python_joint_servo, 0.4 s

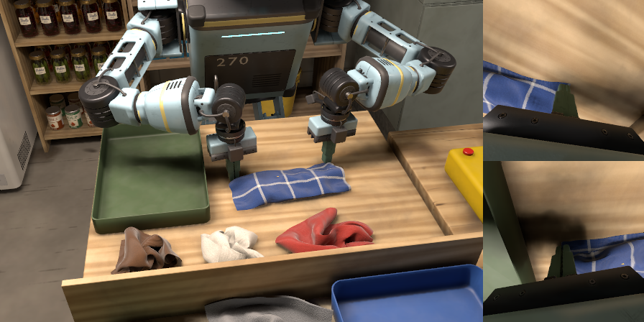R joints 107 29 -79 106 81 -96 66, 478 -97 22, 0 3 -100, -15 99 3, 2. L joints 104 40 -76 116 82 -97 86, 447 149 23, -1 -4 -100, -21 98 -4, 0. Torso joints 368. Base. Camera 1441 -201 832, -78 10 -62, 14 99 -1
right.servo_j([1.864, 0.513, -1.378, 1.845, 1.407, -1.672, 1.156])
right.gripper.move(0.002)
left.servo_j([1.810, 0.692, -1.322, 2.023, 1.427, -1.684, 1.504])
left.gripper.move(0.000)
torso.move(0.368)
base.move(0.000, 0.000, 0.000)

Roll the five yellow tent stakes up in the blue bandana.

right.servo_j([1.872, 0.513, -1.370, 1.857, 1.420, -1.684, 1.170])
right.gripper.move(0.000)
left.servo_j([1.820, 0.692, -1.313, 2.029, 1.441, -1.697, 1.510])
left.gripper.move(0.001)
